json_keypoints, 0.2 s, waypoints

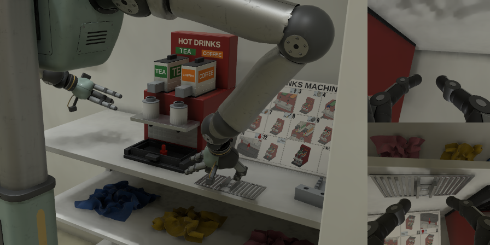R 372 -283 62, 59 23 -78, -29 95 6, 50, tips 0 -35 145, 23 102 129, 0 33 147, -23 100 131. L 521 322 145, 78 -36 -51, 35 93 -12, 20, tips 0 20 145, 23 -99 132, 0 -18 147, -23 -103 129. Base. Camera -630 -861 576, 77 56 -30, 59 -81 2
{"right": {"points": [301.5, -310.0, 154.7, 382.5, -316.3, 59.6, 361.8, -249.2, 63.6], "thumb": [0.0, -35.1, 145.1], "index": [23.0, 102.4, 128.8], "middle": [0.0, 32.9, 146.6], "ring": [-23.0, 100.5, 131.1]}, "left": {"points": [426.6, 365.5, 205.2, 527.5, 340.6, 142.1, 513.6, 303.8, 146.9], "thumb": [0.0, 19.7, 145.1], "index": [23.0, -99.4, 132.0], "middle": [0.0, -17.7, 146.9], "ring": [-23.0, -102.7, 129.0]}, "base": [0.0, 0.0, 0.000]}

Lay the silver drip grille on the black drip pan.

{"right": {"points": [309.3, -307.9, 144.1, 390.3, -314.3, 49.0, 369.6, -247.0, 53.1], "thumb": [0.0, -35.5, 145.2], "index": [23.0, 102.5, 128.7], "middle": [0.0, 33.3, 146.7], "ring": [-23.0, 103.5, 128.1]}, "left": {"points": [426.4, 365.3, 205.1, 527.5, 340.5, 142.2, 513.7, 303.7, 146.9], "thumb": [0.0, 18.9, 144.7], "index": [23.0, -104.2, 127.3], "middle": [0.0, -17.2, 146.1], "ring": [-23.0, -102.8, 128.9]}, "base": [-0.1, 0.1, 0.000]}
